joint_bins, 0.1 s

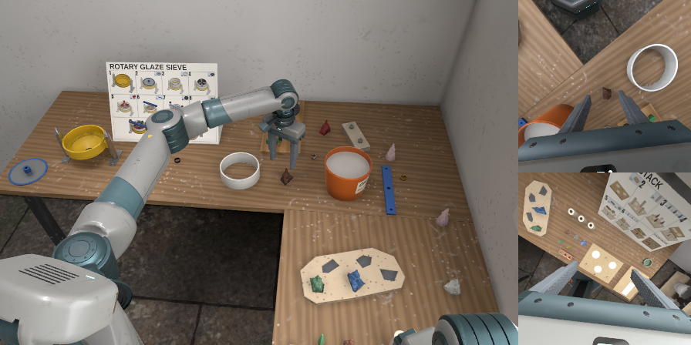R joints 125 47 -91 111 -59 104 -108, 484 -244 399, 0 0 -100, -8 -100 0, 128. L joints 85 58 -80 67 85 -94 -141, 667 564 127, 0 0 -100, -51 86 0, 66. Torso joints 667. Base. Camera 230 -306 1096, 26 64 -72, 91 -41 -3

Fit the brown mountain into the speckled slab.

128 128 128 128 128 128 128 255 124 124 128 119 127 133 122 103 128 128 128 128
